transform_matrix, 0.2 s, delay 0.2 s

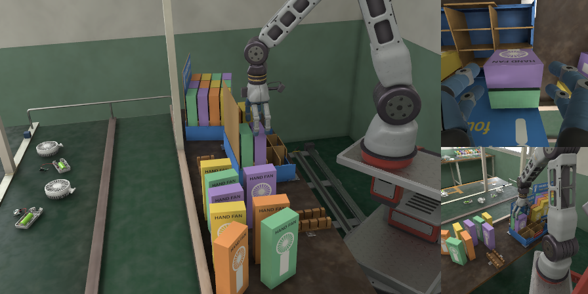R 530 -354 208, 0 0 -100, 59 80 0, 95, tips 18 -56 147, 18 55 146, -18 55 146, -18 -56 146. Base. Camera 1546 492 834, -62 -63 -47, -70 72 -4
matrix: -0.804 0.595 -0.001 0.530 0.595 0.804 0.003 -0.354 0.003 0.002 -1.000 0.208; gripper: 0.095; thumb: 0.018 -0.056 0.147; index: 0.018 0.055 0.146; middle: -0.018 0.055 0.146; ring: -0.018 -0.056 0.146
base: 0.000 0.000 0.000

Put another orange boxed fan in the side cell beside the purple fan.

matrix: -0.658 0.753 0.000 0.570 0.753 0.658 0.000 -0.316 0.000 0.000 -1.000 0.266; ring: -0.018 -0.055 0.146
